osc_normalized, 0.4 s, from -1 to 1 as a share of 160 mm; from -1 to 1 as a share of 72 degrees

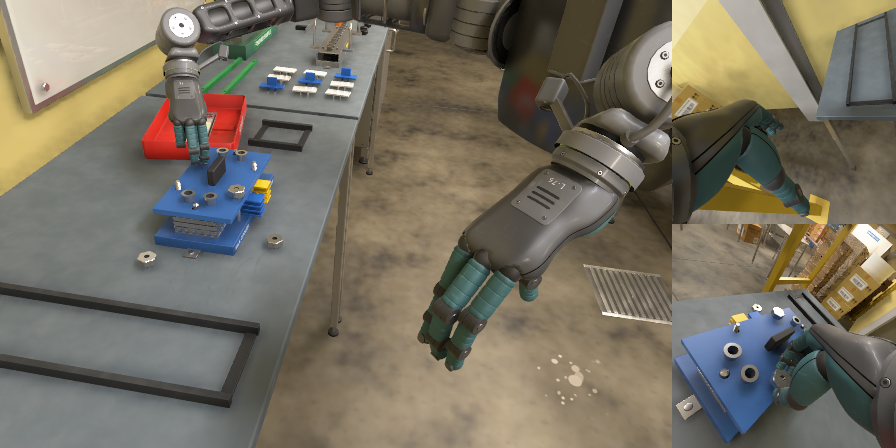R 528 -437 88, -1 0 -100, 30 95 0, 22, tips 13 28 124, 24 66 125, 6 64 125, -10 41 62. L 496 235 229, 0 0 -100, -100 0 0, 96, tips 15 12 123, 21 -106 124, 4 -106 125, -12 -107 122. Base. Camera 792 433 533, -46 -69 -56, -85 53 5

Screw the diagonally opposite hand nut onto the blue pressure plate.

[-0.005, 0.004, -0.003, 0.001, 0.003, -0.511, 0.87, 0.010, 0.043, -0.020, -0.004, -0.022, -0.008, -0.005, -0.019, -0.014, 0.000, 0.007, -0.024, 0.000, 0.000, 0.000, 0.000, 0.000, 0.000, -1.00, 0.000, 0.000, 0.000, 0.000, 0.000, 0.000, 0.000, 0.000, 0.000, 0.000, 0.000, 0.000, 0.000, 0.000, 0.000]
